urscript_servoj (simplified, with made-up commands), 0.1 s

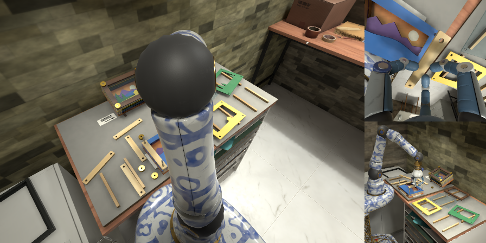R joints -21 10 -63 122 11 54 42, 334 -208 119, -1 0 -100, 0 -100 0, 24, tips 0 -23 132, 16 10 133, -16 10 132. Torso joints 543. Base. Camera 0 103 663, 50 -40 -77, -63 -78 0
servoj([-0.3615, 0.1769, -1.0942, 2.1284, 0.1911, 0.9489, 0.7303])
rq_move(211)
set_thumb([0.000, -0.023, 0.132])
set_index([0.016, 0.010, 0.133])
set_middle([-0.016, 0.010, 0.132])
set_torso([0.543])
set_base([0.000, 0.000, 0.0000])

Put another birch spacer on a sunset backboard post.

servoj([-0.3600, 0.1796, -1.0935, 2.1306, 0.1938, 0.9457, 0.7297])
rq_move(220)
set_thumb([0.000, -0.020, 0.131])
set_index([0.014, 0.008, 0.131])
set_middle([-0.014, 0.008, 0.130])
set_base([0.000, 0.000, -0.0001])
